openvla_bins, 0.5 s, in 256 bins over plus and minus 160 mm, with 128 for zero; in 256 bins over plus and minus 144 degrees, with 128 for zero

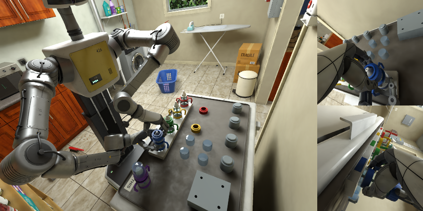R 0 203 749, 90 36 -22, 41 -60 69, 50, tips 13 18 134, 25 84 135, 7 85 135, -10 85 131. L -7 141 697, 15 79 59, -98 17 3, 45, tips 14 -20 134, 25 -81 135, 6 -82 135, -12 -75 132. Base. Camera 658, -16 -79 -60

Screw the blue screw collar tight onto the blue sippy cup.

127 128 128 128 128 128 88 128 128 128 128 128 128 128 128 128 128 128 128 129 133 132 128 128 128 74 128 129 128 128 128 128 128 128 128 128 128 128 128 128 128
